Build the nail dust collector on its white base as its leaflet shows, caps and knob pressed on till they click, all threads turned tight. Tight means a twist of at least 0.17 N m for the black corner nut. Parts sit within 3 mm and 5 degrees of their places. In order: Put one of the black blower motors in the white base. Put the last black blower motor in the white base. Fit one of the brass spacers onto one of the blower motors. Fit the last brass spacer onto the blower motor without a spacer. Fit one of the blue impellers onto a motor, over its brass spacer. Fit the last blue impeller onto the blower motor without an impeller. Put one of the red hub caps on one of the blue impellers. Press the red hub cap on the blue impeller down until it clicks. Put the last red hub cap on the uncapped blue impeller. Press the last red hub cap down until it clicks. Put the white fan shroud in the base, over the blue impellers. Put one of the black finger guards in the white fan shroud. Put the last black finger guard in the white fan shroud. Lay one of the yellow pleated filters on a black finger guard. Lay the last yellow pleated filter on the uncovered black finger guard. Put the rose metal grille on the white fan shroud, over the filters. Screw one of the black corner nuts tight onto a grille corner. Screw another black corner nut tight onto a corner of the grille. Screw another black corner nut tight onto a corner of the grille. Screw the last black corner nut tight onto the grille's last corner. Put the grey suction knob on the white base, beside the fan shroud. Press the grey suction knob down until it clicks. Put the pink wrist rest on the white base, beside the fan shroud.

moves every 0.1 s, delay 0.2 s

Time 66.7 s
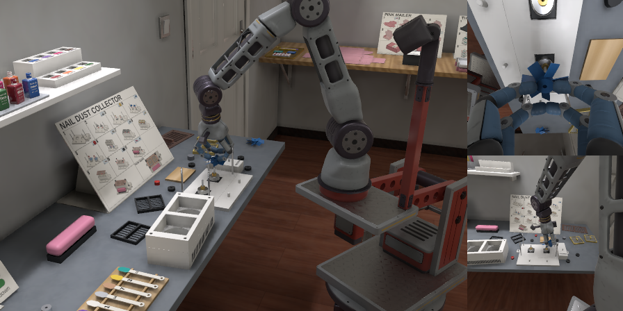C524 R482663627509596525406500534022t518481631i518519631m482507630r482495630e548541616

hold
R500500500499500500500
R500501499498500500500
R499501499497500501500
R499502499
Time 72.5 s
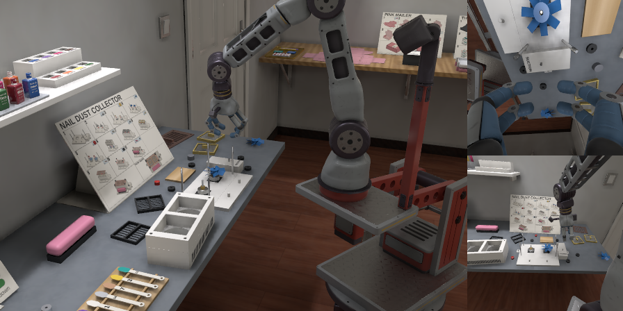C524 R493651651510597521410500543035t518475631i518525631m482525631r482474631e563537623

R525519556501506500500
R525518556501506500500
R525518556501507500500
R525519556502507499500
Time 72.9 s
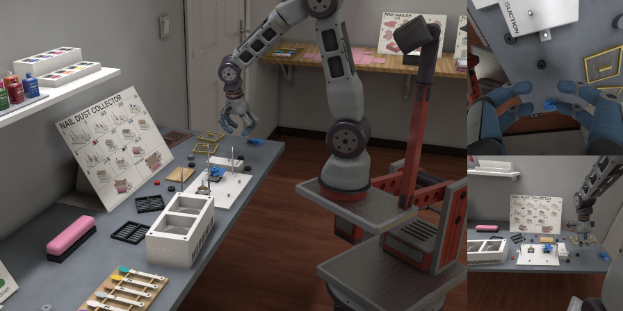C524 R503658673513597520414500551035t518475631i518525631m482525631r482474631e562537629

R525519556502507499500
R524520555501506499500
R522519550501506500500
R519519542501505500500
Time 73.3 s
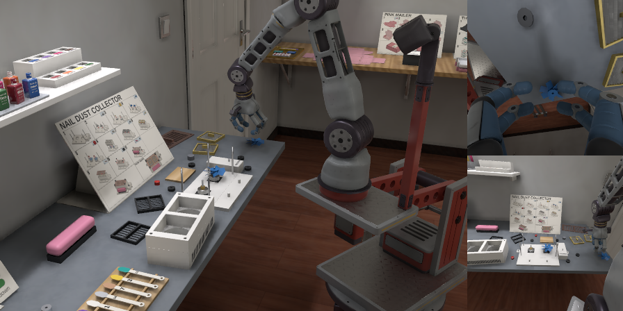C524 R514665696516597520420501559035t518475631i518525631m482525631r482474631e559540640

R513517529502503500500
R507516518501502500500
R502510507
hold
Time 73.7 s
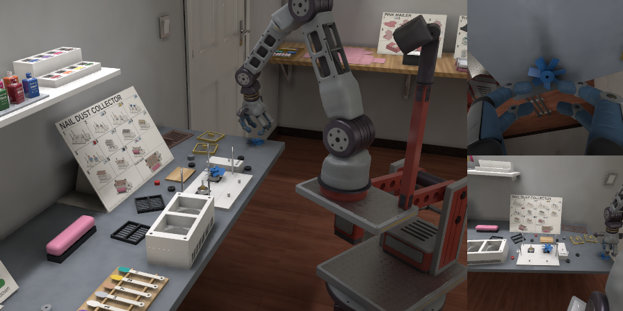C524 R521672711517597520423500564035t518475631i518525631m482525631r482474631e556544651

R500500500
hold
hold
R500501500
R500504500500501500500
